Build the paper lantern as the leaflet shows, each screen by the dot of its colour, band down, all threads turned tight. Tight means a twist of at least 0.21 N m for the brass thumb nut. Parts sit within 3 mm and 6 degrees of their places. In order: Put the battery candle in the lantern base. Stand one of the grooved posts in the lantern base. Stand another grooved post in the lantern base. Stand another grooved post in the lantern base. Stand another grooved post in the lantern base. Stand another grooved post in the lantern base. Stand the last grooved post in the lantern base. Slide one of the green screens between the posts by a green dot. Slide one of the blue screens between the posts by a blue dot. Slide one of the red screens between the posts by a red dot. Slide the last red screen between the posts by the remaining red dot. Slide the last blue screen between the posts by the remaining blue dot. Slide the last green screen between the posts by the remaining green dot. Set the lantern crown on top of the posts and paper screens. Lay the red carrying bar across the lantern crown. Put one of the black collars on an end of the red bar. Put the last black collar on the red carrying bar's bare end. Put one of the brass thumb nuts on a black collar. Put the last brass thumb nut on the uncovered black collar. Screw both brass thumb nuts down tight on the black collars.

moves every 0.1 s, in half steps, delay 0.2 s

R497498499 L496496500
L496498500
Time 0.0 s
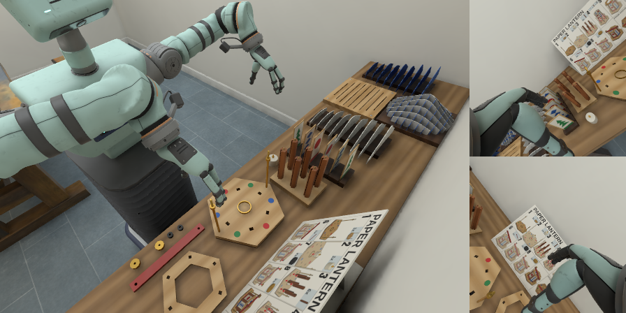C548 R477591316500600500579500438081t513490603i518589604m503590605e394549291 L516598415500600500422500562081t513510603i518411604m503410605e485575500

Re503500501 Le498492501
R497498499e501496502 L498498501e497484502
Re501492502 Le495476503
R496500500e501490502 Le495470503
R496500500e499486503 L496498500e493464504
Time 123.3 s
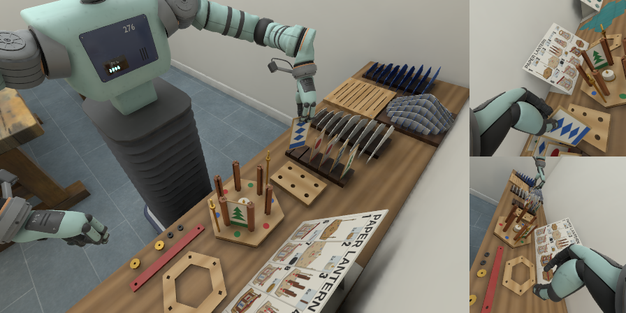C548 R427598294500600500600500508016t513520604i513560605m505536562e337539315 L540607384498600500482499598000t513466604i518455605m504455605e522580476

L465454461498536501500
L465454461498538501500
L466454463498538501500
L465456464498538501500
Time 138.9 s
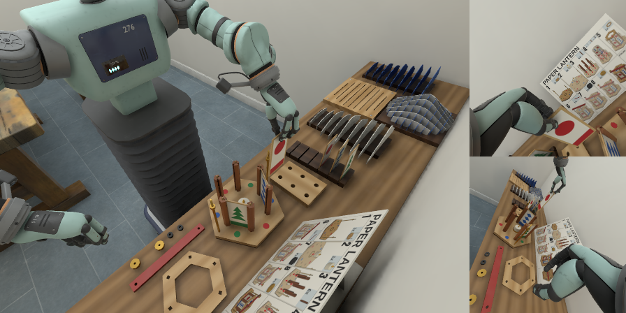C548 R426599294500600500600500508016t513520604i513560605m505536562e337539315 L516587344505600497427506569000t513466605i518456606m504454606e511578424

L468544469498500497500
L487552490
L497534502
hold
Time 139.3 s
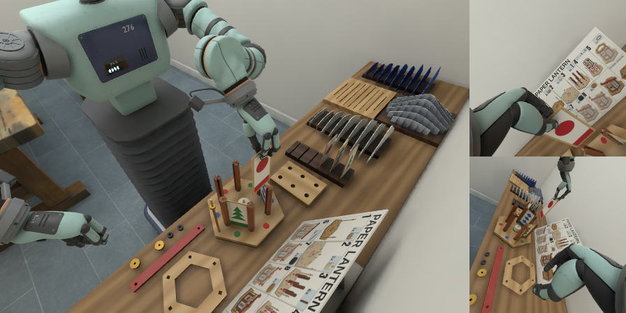C548 R426599294500600500600500508016t513520604i513560605m505536562e337539315 L507592334507600497427508568000t513466605i518456606m504454606e505580419

L501498504
hold
hold
L501498504498500501500
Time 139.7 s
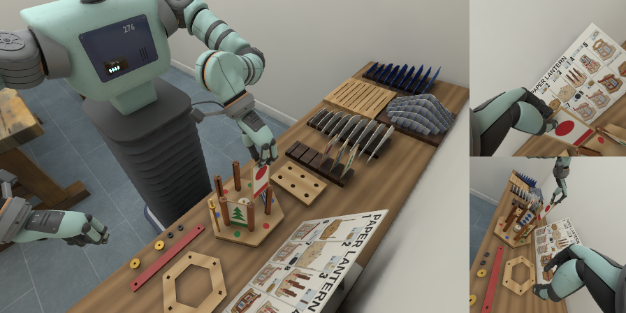C548 R426598294500600500600500508016t513520604i513560605m505536562e337539315 L507595334507600496427508568000t513466605i518456606m504454606e505581419

L502498509496500501500
L502496509496500501500
hold
hold
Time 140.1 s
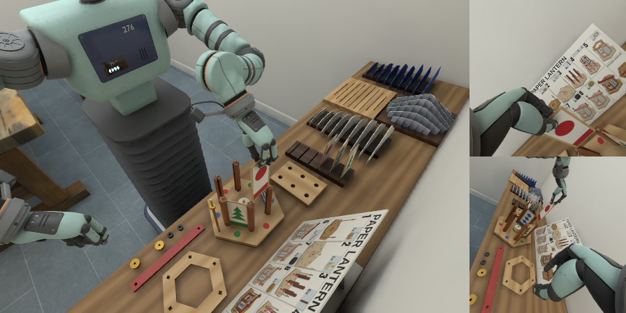C548 R426599294500600500600500508016t513520604i513560605m505536562e337539315 L507595334507600494427509568000t513466605i518456606m504454606e506582421

hold
L498498501
L498502504
L498506504
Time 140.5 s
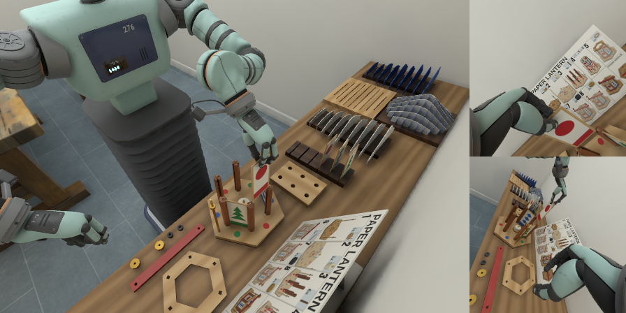C548 R426598294500600500600500508016t513520604i513560605m505536562e337539315 L507595335506600494427509568000t513466605i518456606m504454606e506582420

L501508504
L501506504
L500504503
L500504503
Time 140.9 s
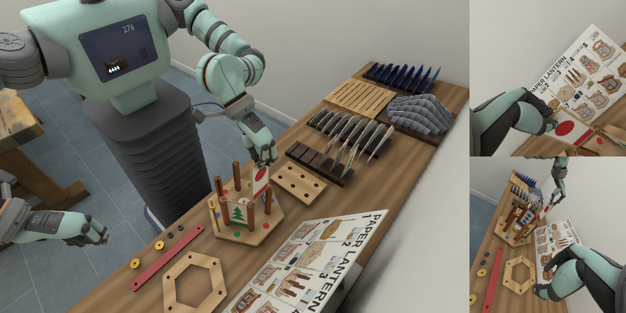C548 R426598294500600500600500508016t513520604i513560605m505536562e337539315 L507597335506600494427509568000t513466605i518456606m504454606e505583421

L500502503
hold
hold
hold
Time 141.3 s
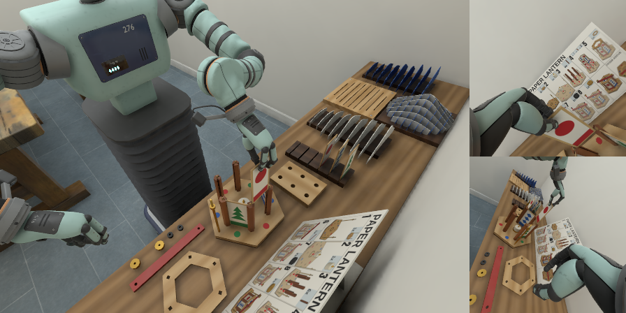C548 R426598294500600500600500508016t513520604i513560605m505536562e337539315 L507598334506600494427509568000t513466605i518456606m504454606e505583421

hold
L499498506
L501498507
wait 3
L500516500501500502500
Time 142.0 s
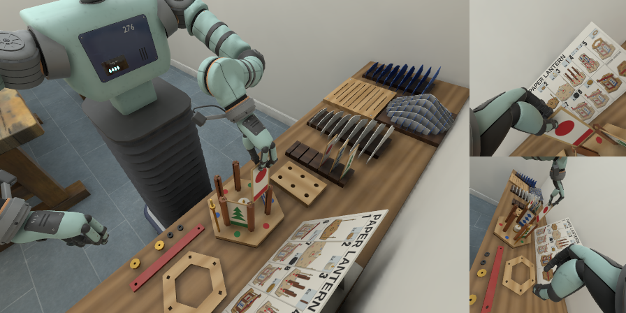C548 R426598294500600500600500508016t513520604i513560605m505536562e337539315 L507599335506600494427509568000t513466605i518456606m504454606e506583422

L500538500501502502500
L501560502
L500576503
L498586504
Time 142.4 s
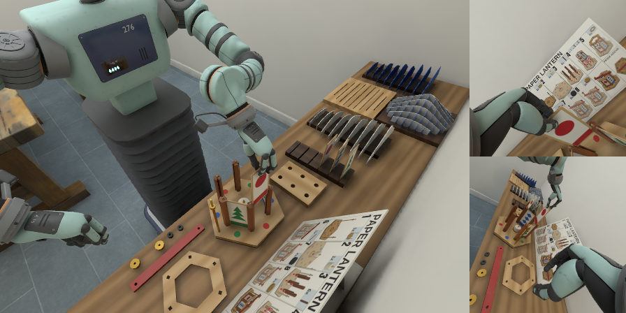C548 R426599294500600500600500508016t513520604i513560605m505536562e337539315 L507607334506600495428508569000t513466605i518455606m504454606e505586423

L499588506
L500580503e493522511
L500564503e494514505
L500542503
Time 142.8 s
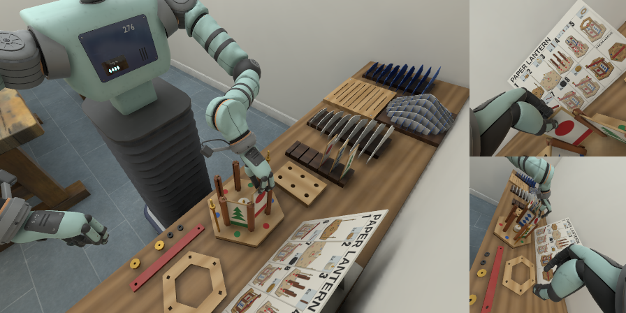C548 R426598294500600500600500508016t513520604i513560605m505536562e337539315 L507626334506600495428508569000t513466605i518455606m504454606e503593426

L500524503t502493498i499505498m500503498
L498510504t501498499i500502499m500501499
Lt500501500i500499500m500499500
L500498503t500501500i500498500m500498500
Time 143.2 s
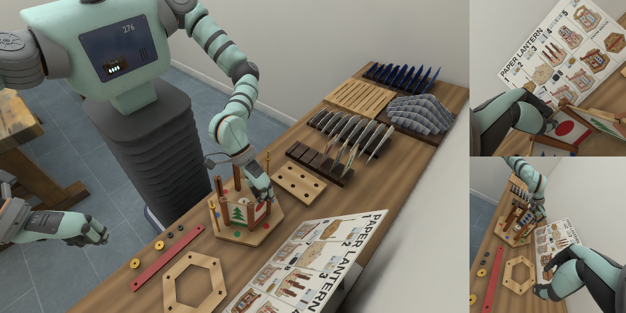C548 R426598294500600500600500508016t513520604i513560605m505536562e337539315 L507633334506600495428508569000t513467605i518455606m504455605e502595427

Lt500502500i500498500m500498500
Lt500502500i500497500m500497500
Lt500505500i500494500m500495500
hold
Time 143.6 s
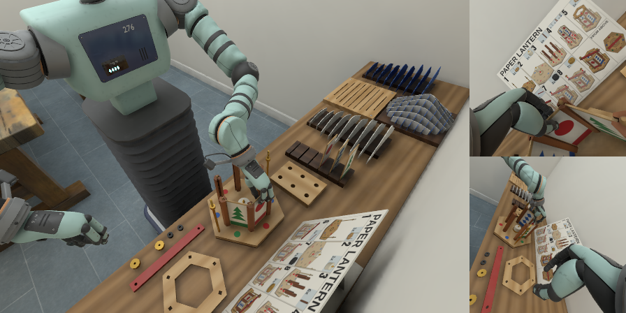C548 R426599294500600500600500508016t513520604i513560605m505536562e337539315 L507633334506600495428508569004t513469605i518453606m504452605e501595427

hold
hold
hold
hold
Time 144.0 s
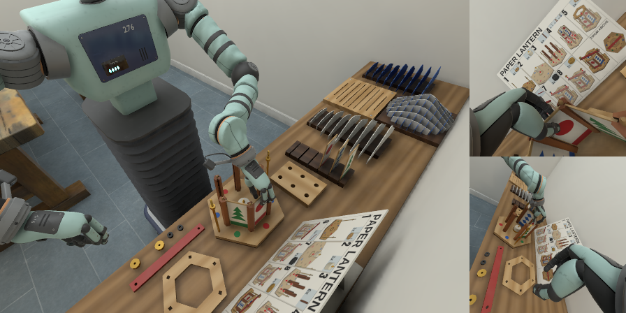C548 R426598294500600500600500508016t513520604i513560605m505536562e337539315 L507633335506600495428508569013t513473605i518448606m504448605e501595427

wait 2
L500474503
L501450504
L509436511
L522436521501500502500
L546458540e533482530
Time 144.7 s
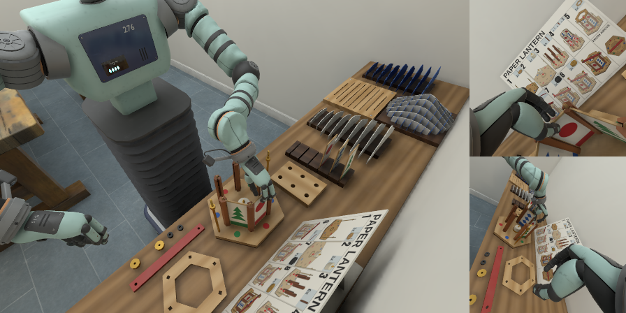C548 R426598294500600500600500508016t513520604i513560605m505536562e337539315 L507627335506600494428508569013t513473605i518448606m504448605e503593427

L565484558503500500500e541488552
L576500568502500503500
L577506569502500503500
L576506568
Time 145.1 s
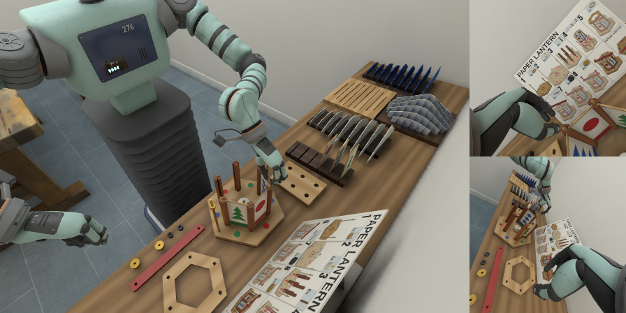C548 R426598294500600500600500508016t513520604i513560605m505536562e337539315 L516620342505600496428507569013t513473605i518448606m504448605e509591434

L574508566503500500500
L576508568502500503500
L576508568
L576508568501502502500
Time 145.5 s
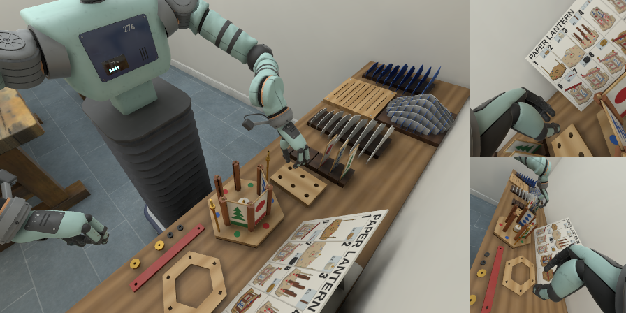C548 R426598294500600500600500508016t513520604i513560605m505536562e337539315 L534622359503600497428504569013t513473605i518448606m504448605e517590452

L576508568503502500500
L574508566503500500500
L576506565501500502500
L574508566501500502500
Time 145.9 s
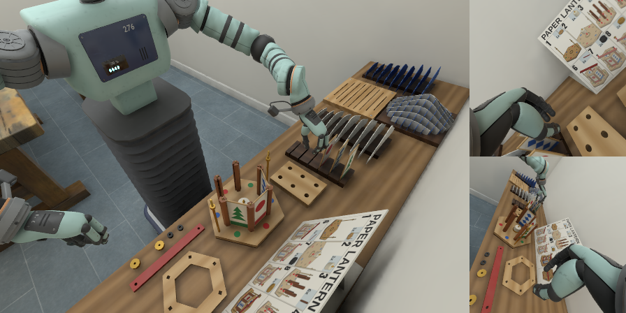C548 R426598294500600500600500508016t513520604i513560605m505536562e337539315 L549624371502600499429502570013t513473605i518448606m504448605e519588462

L572508563501500502500
L552518548
L531526529
L514518515
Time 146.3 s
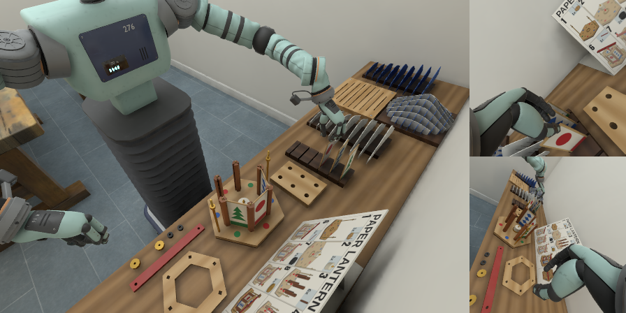C548 R427598294500600500600500508016t513520604i513560605m505536562e337539315 L567627386500600500429500570013t513473605i518448606m504448605e521585472

hold
hold
hold
hold
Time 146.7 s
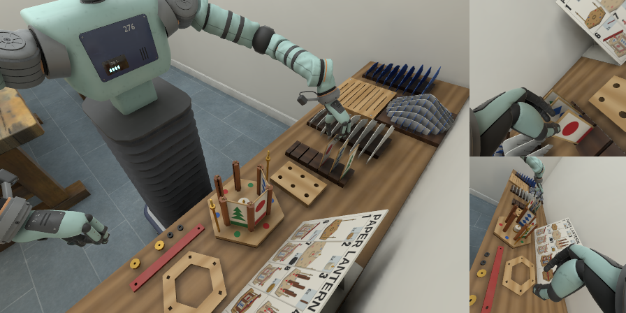C548 R427598294500600500600500508016t513520604i513560605m505536562e337539315 L570630389500600500429500570013t513473605i518448606m504448605e520585472

hold
L498498501
L497498500
hold
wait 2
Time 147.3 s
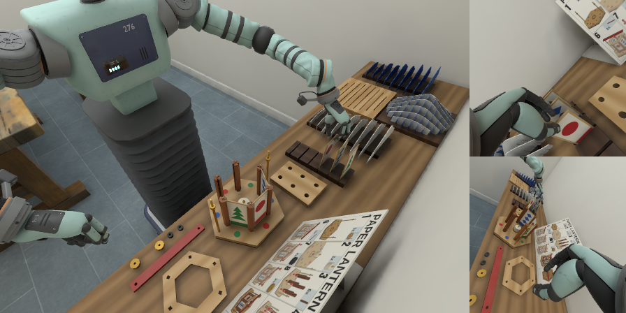C548 R427598294500600500600500508016t513520604i513560605m505536562e337539315 L570631389500600500429500570013t513473605i518448606m504448605e520585472

L498510501501500502500
L498522501
L498524501
L498522501
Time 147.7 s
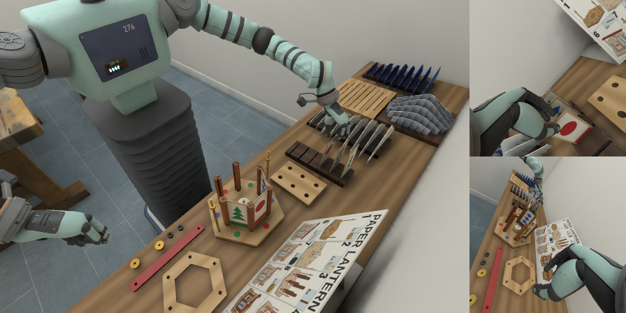C548 R427598294500600500600500508016t513520604i513560605m505536562e337539315 L570632389499600500429499570013t513473605i518448606m504448605e520586471

L498512504
hold
L498496501
Lt500496500i499505500m500503500
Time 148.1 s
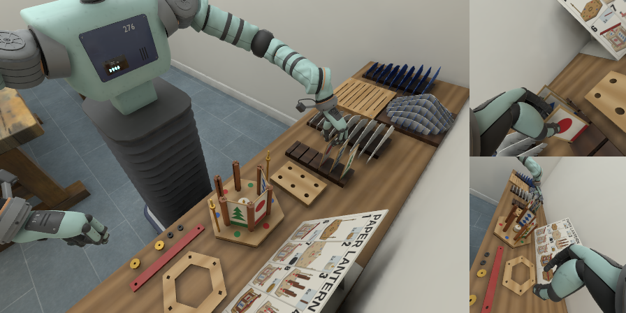C548 R427598294500600500600500508016t513520604i513560605m505536562e337539315 L570637389499600500429499570013t513473605i518448606m504448605e519588471

Lt500493500i499507500m500505500
Li500508499m500505500
Lt500494500i500507499m500505500
Lt500495500m500505500
L500490503t500498499i500502499
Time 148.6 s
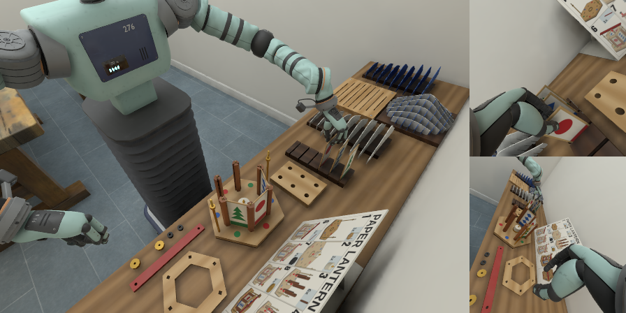C548 R427598294500600500600500508016t513520604i513560605m505536562e337539315 L570637389499600500429499570002t513468605i518454606m504452605e519588471

L500480503t501493497i499504498m500501499
L498470501t501489496i499507497m500501498
L498464501
L498474501
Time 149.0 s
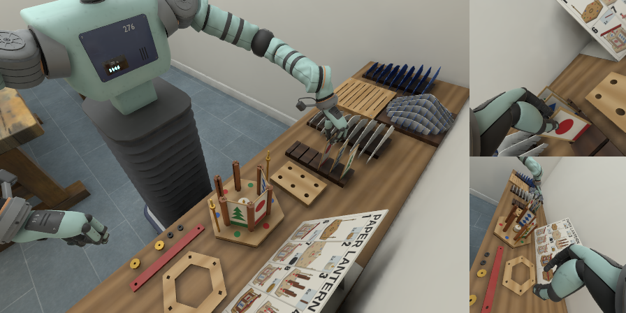C548 R427598294500600500600500508016t513520604i513560605m505536562e337539315 L570634389500600500429499570000t513467605i518455606m504455606e520586471

Lt501491497m500503499
hold
hold
L484476499
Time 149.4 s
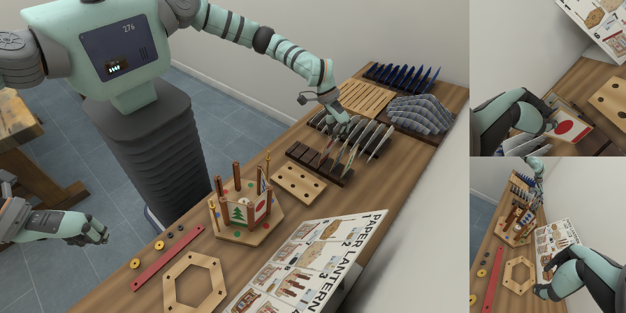C548 R427598294500600500600500508016t513520604i513560605m505536562e337539315 L570630389499600500429499570000t512466605i517455606m504454605e520585472

L465454497
L438448495500498500500
L417450494e506484518
L408450493
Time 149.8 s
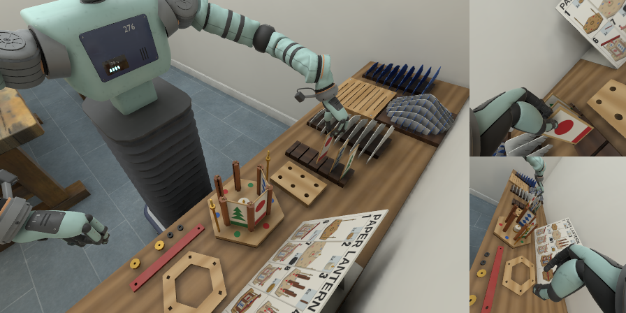C548 R427598294500600500600500508016t513520604i513560605m505536562e337539315 L565624388500600500429500570000t512466605i517455606m504454605e521583474

L409450490500500500500
L409450487
L409450484500498500500
L408448480
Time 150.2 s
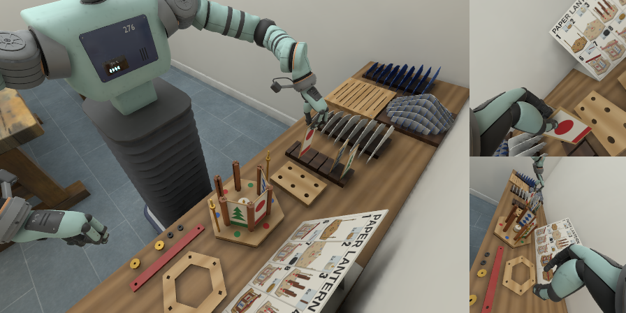C548 R426598294500600500600500508016t513520604i513560605m505536562e337539315 L545614386501600500428500569000t512466605i517455606m504454605e522580476

L410448476500500500500
L412450472500500500500
L413448469
L415448465500500500500
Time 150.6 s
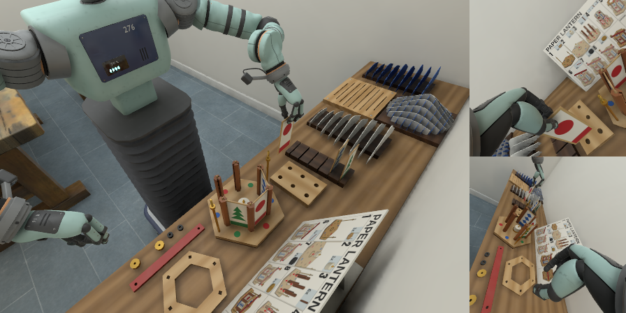C548 R427598294500600500600500508016t513520604i513560605m505536562e337539315 L526603381502600500427501569000t512466605i517455606m504454605e524576467

L417450461
L420450459498498501500
L423450456
L423452453499500498500e482452408
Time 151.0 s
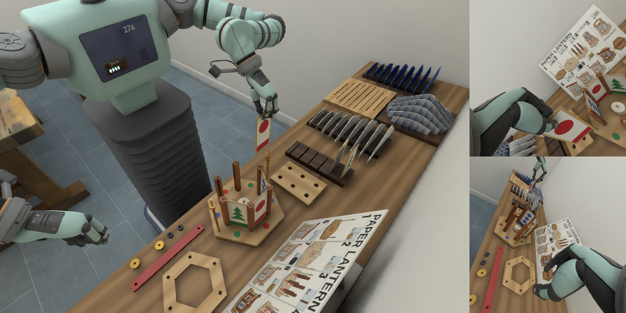C548 R427598294500600500600500508016t513520604i513560605m505536562e337539315 L508593373502600500427502568000t512466605i517455606m504454605e525568450

L422460452e474456411
L427490455e467480422
L437524461498498501500
L463548478
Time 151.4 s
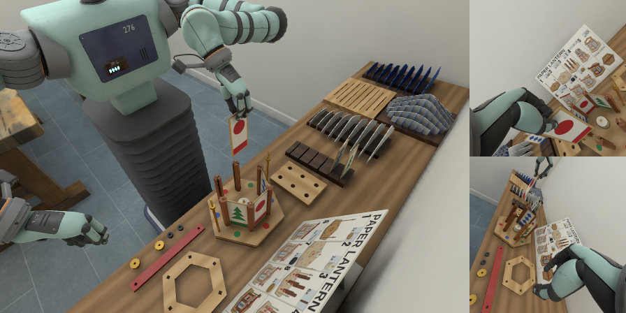C548 R426598294500600500600500508016t513520604i513560605m505536562e337539315 L493585363503600499427503568000t512466605i517455606m504454605e522560435

L486552495497500500500
L498534504
hold
hold
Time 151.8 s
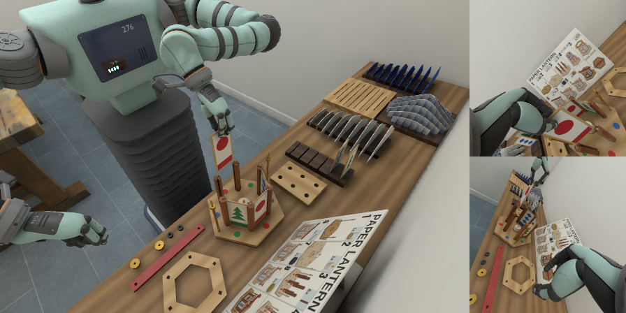C548 R426599294500600500600500508016t513520604i513560605m505536562e337539315 L484595357504600499426504567000t512466605i517455606m504454605e516565427

hold
L498498504
L498498507502502499500
hold
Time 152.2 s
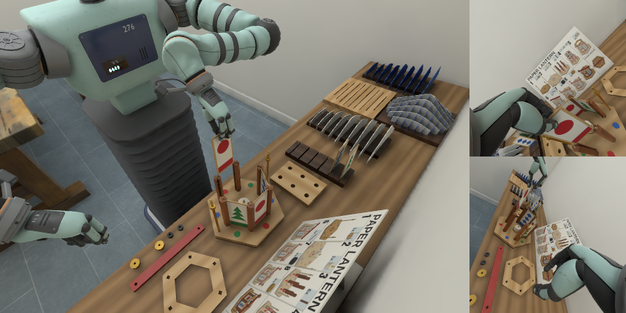C548 R426598294500600500600500508016t513520604i513560605m505536562e337539315 L484595357503600498426504567000t512466605i517455606m504454605e516566427

hold
hold
hold
hold
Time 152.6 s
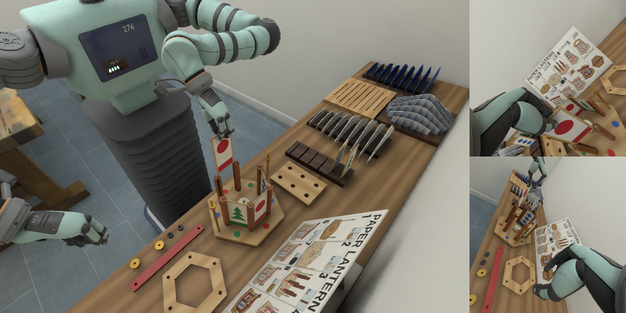C548 R426598294500600500600500508016t513520604i513560605m505536562e337539315 L484595358504600499427504568000t512466605i517455606m504454605e516565427

hold
L502498503
L504500505
L501504504
L500508503
L500508503
L500504503
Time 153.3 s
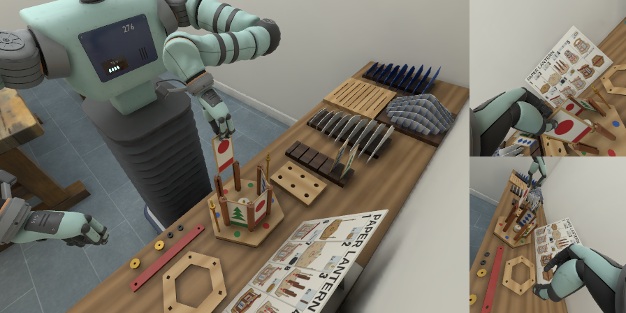C548 R426598294500600500600500508016t513520604i513560605m505536562e337539315 L484596358504600499427504568000t512466605i517455606m504454605e516567427

L500502503
L500502503
hold
L501500504
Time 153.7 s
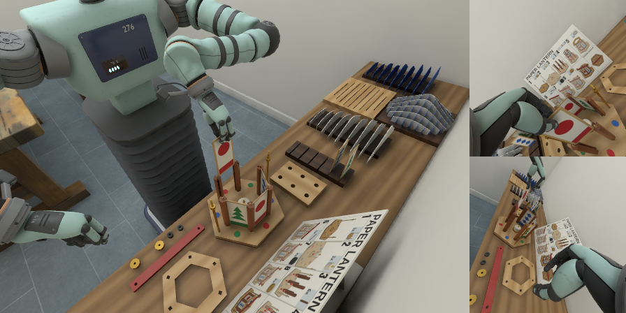C548 R426598294500600500600500508016t513520604i513560605m505536562e337539315 L484598357504600499427504568000t512466605i517455606m504454605e516568428

hold
hold
L498496504
hold
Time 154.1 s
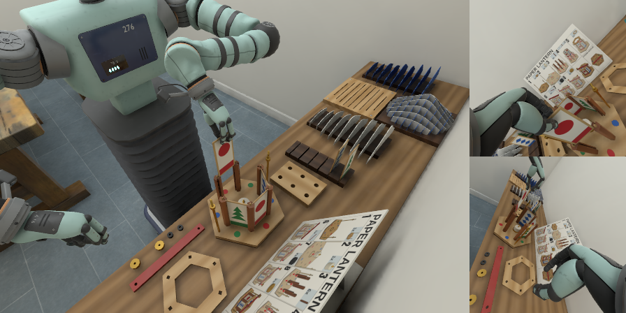C548 R426598294500600500600500508016t513520604i513560605m505536562e337539315 L484599358504600499427504568000t512466605i517455606m504454605e516568428

L500508503
L498526504e494532505
L498548504
L498568504
L500582503497500500500
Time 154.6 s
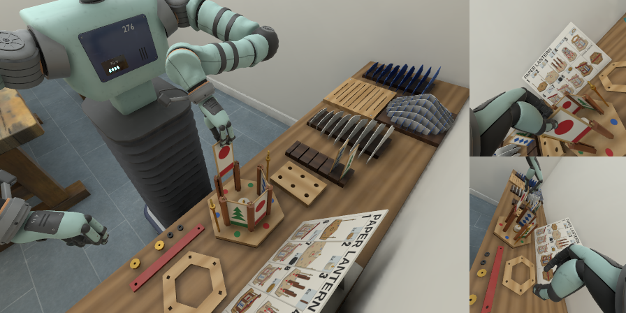C548 R426599294500600500600500508016t513520604i513560605m505536562e337539315 L484605358504600499427503568000t512466605i517455606m504454605e515574429

L500590503
L500586503
L501572504
L500552503
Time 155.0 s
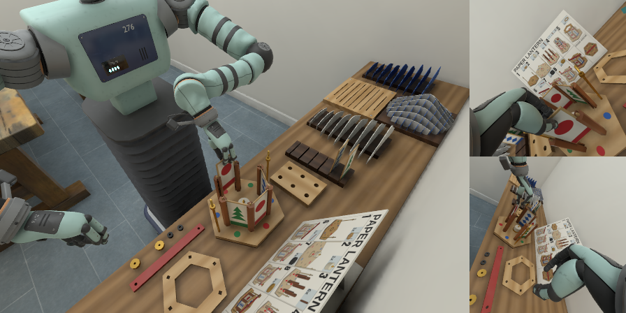C548 R426598294500600500600500508016t513520604i513560605m505536562e337539315 L484622358504600498427504568000t512466605i517455606m504454605e513583432

L500534503
L500518503t500496499i500503499m500502499
Lt501500500i500501500m500501500
Lt500501500i500499500m500499500
